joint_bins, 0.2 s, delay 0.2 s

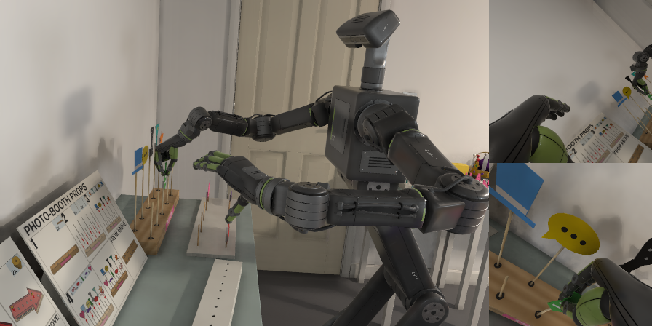R joints 61 34 -58 83 37 -73 48, 631 -198 962, 3 2 -100, 99 -10 3, 0, tips 15 40 124, 24 51 125, 7 52 125, -10 43 56, -22 42 51. L joints -28 73 31 90 163 -54 -88, 446 423 1107, 55 -56 -62, -43 44 -79, 96, tips 15 12 123, 21 -106 124, 4 -106 125, -13 -107 122, -28 -104 102. Torso joints 470. Base. Camera 452 1234 1371, -6 -97 -24, -100 5 8

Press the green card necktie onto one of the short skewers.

128 128 128 128 128 128 128 10 129 124 128 128 132 128 128 132 128 128 128 128 128 128 128 128 128 128 128 128 128 128 255 128 128 128 128 128 128 128 128 128 128 128 128 128 128 128 128 128 128 128
